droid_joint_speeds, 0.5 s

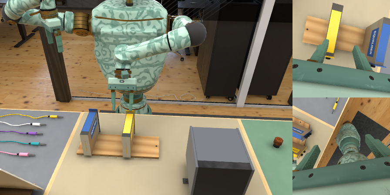R joints 135 74 -88 133 -111 143 -121, 298 -306 354, 0 -1 -100, -76 -64 0, 110. L joints 112 11 -110 110 -139 89 -102, 491 3 171, 50 0 -86, -1 -100 -1, 58. Torso joints 357. Base. Camera 1268 129 757, -82 -3 -56, -4 100 1

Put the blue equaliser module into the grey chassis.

[-0.01, 0.00, 0.00, 0.00, 0.00, -0.01, 0.01, 0.00, -0.08, -0.66, 0.11, -0.52, 0.06, 0.14, 0.03, 0.47, 0.002, 0.000, 0.000, 0.000]
